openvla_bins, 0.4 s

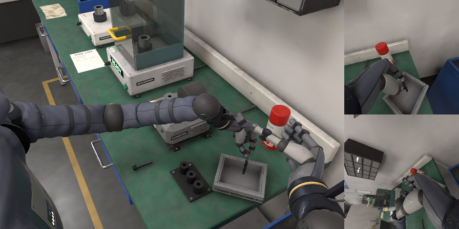R 199 25 558, -48 -64 60, 80 -3 60, 96, tips 15 -12 123, 21 106 124, 4 106 125, -13 107 122, -28 104 102. L 235 115 892, 26 90 34, -80 40 -45, 0, tips 15 -36 124, 16 -55 126, 6 -45 63, -10 -43 56, -22 -42 51. Camera 834, 0 -75 -66

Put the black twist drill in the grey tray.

128 128 128 128 128 128 255 128 128 128 128 128 128 128 128 128 128 128 128 128 128 128 128 130 130 128 128 128 0 128 128 128 128 128 128 128 128 128 128 128 128 128 128 128
